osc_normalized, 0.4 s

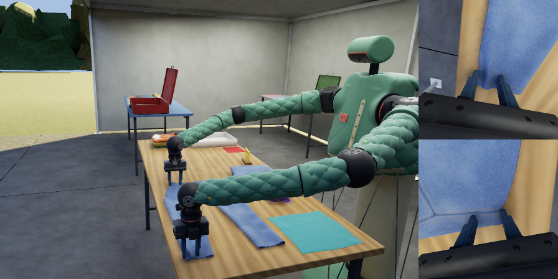R 951 -294 16, 1 0 -100, 100 1 1, 45. L 1010 304 15, 0 0 -100, -100 -1 0, 35. Base. Camera 1225 1171 644, -29 -92 -25, -96 29 3

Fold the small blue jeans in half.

[-0.021, 0.001, 0.002, 0.002, 0.007, -0.001, 0.37, -0.024, 0.002, 0.002, 0.000, -0.008, 0.000, 0.48, 0.000, 0.000, 0.000]
